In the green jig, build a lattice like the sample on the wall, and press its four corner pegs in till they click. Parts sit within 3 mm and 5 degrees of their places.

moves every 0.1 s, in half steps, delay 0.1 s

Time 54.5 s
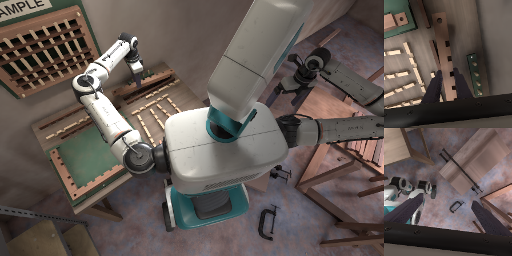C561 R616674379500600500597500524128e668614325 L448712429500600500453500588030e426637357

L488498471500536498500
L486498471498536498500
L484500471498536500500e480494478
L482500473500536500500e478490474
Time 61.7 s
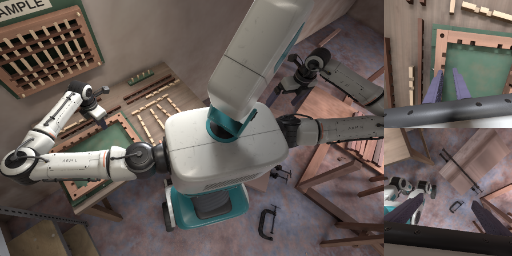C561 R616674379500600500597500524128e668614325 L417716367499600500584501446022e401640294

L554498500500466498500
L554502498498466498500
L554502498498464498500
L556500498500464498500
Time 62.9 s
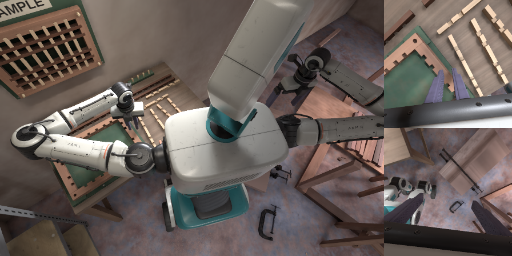C561 R616674379500600500597500524128e668614325 L454716367500600500597500524022e402639314

L554508498500466498500
L552514500500466500500
L542520499500470500500
L526530500500482498500
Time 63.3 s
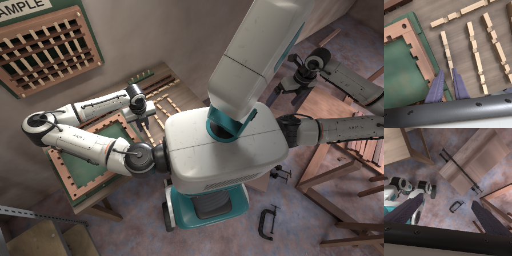C561 R616674379500600500597500524128e668614325 L465719367499600500588501547022e404640324

L510528499500492498500
L502514500
hold
L500498500500500500500
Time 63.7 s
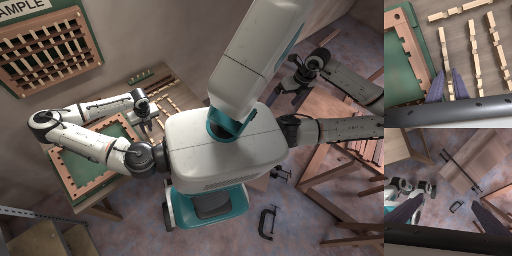C561 R616674379500600500597500524128e668614325 L466723367500600500586500551022e405642325

hold
L500504500
L498514502
L498524502
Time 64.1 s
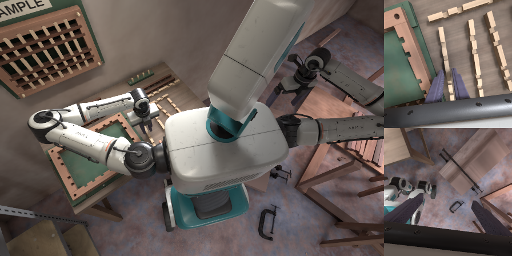C561 R616674379500600500597500524128e668614325 L466724367500600500586500551022e405643325

L500534500
L500530500
hold
hold
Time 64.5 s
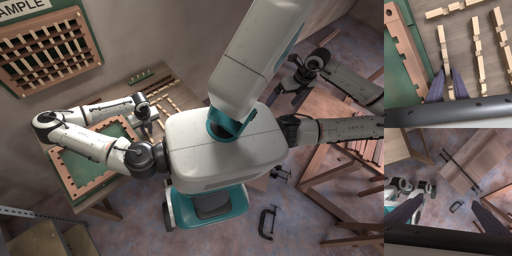C561 R616674379500600500597500524128e668614325 L466730367500600500586500551022e405645326

L502500500500500500478
L500500500
hold
hold
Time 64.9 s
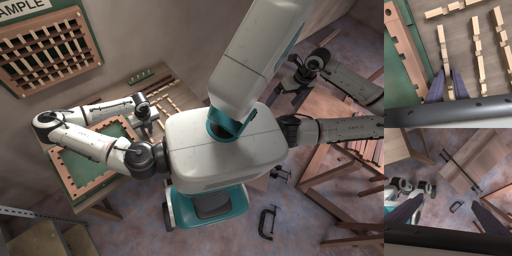C561 R616674379500600500597500524128e668614325 L466730367500600500586500551022e405645326

hold
hold
L500496500
L500474500e498484498
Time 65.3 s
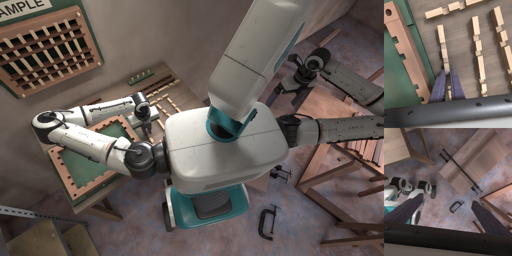C561 R616674379500600500597500524128e668614325 L466729367500600500586500551011e405645326

L496450498e495474490
L473440484500498500500e483476457
L446442470500494500500e480480418
L425462458500492500500e480490392
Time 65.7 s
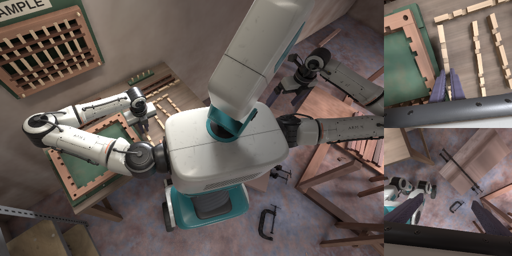C561 R616674379500600500597500524128e668614325 L460717364500600501585499552011e402640316

L412484449498494502500
L408496447498494502500
L408500447498492502500
L408500447500492502500
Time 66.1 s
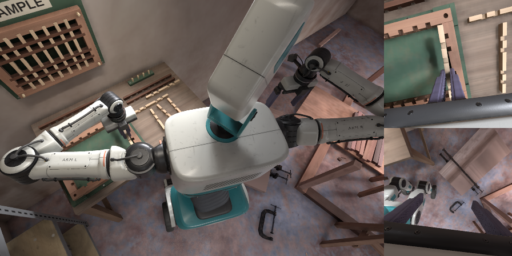C561 R616674379500600500597500524128e668614325 L440715352501600500582500557011e401641288

L408500447500494502500
L408504449498494502500e531512410
L416510451498494502500
L439518465500496502500
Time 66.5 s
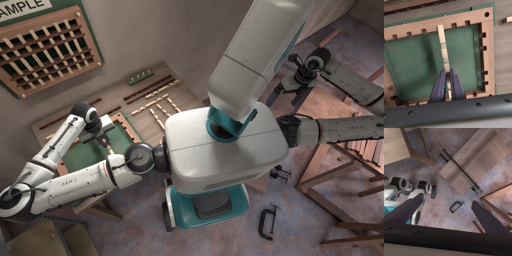C561 R616674379500600500597500524128e668614325 L420716341501600500579499561011e408643266

L462522479500498502500
L483514491
L496504498500498500500
L500500500
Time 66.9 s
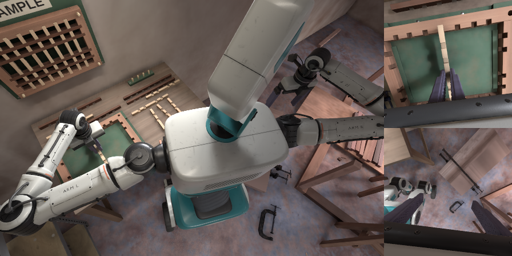C561 R616674379500600500597500524128e668614325 L415719338500600500578500562011e410643263

hold
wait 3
L502498502
hold
hold
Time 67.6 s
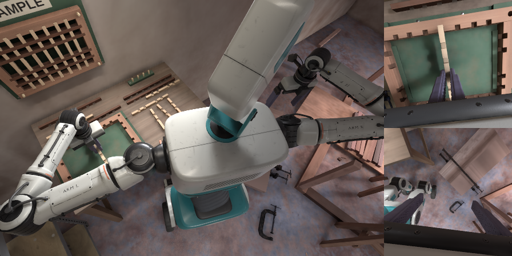C561 R616674379500600500597500524128e668614325 L415719338500600500578500562011e409643263

hold
L500504500
L498510500
L498512498
L500514500
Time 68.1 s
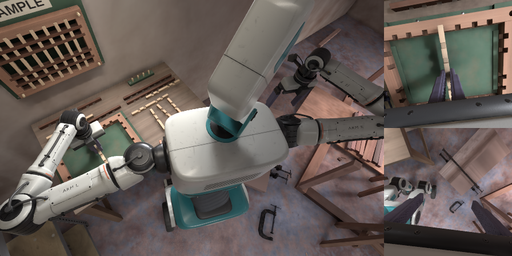C561 R616674379500600500597500524128e668614325 L415721338500600500578500562011e409643263

L500516500
L500518500
L500520500
L500520500
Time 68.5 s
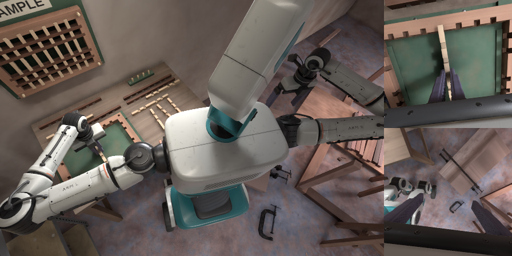C561 R616674379500600500597500524128e668614325 L415725338500600500578500562011e409643264

L500512500
hold
hold
L500504500500500500510
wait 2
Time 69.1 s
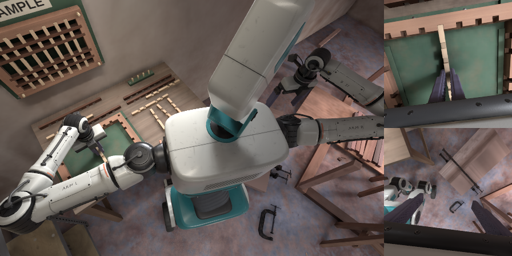C561 R616674379500600500597500524128e668614325 L415726338500600500578500562011e409642265

hold
hold
hold
L502486500
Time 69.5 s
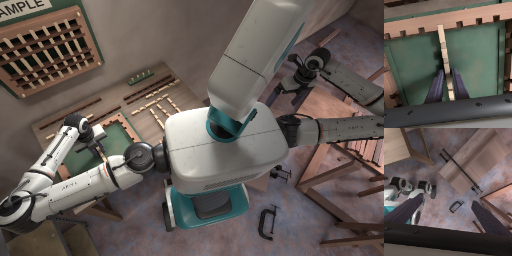C561 R616674379500600500597500524128e668614325 L415726338500600500578500562021e409642265

L502464500
L519454512500502500500
L552460532
L575474546
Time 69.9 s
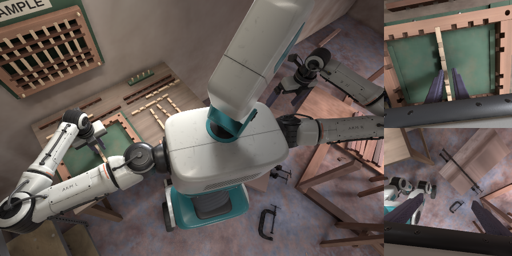C561 R616674378500600500597500524128e668614325 L420718341500600500579500561021e407642267

L584488551500502500500
L588498553
L588500553500502498500
L588500553
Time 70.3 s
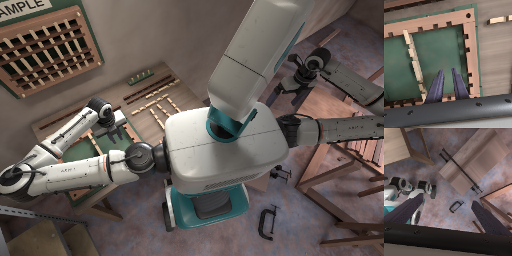C561 R616674379500600500597500524128e668614325 L440716353500600500580500560021e401641289

Re500500498 L588500553500502498500e495488620
L586500553
L586498553500502500500
L588500551
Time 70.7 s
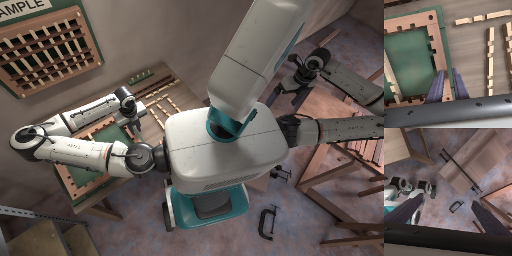C561 R616674379500600500597500524128e668614325 L459716364499600499581501559021e402639317

L588502553502502498500
L586506551e548496606
L582512549500502498500
L563522539
